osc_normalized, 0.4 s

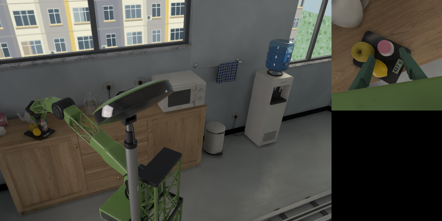R 1214 -197 317, 34 -37 -87, -74 -67 0, 63. Base. Camera -650 917 1568, 43 -75 -51, -86 -50 1

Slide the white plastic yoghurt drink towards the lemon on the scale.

[-0.436, 0.158, 0.246, 0.052, 0.042, 0.002, -0.22, 0.000, 0.000, 0.000]
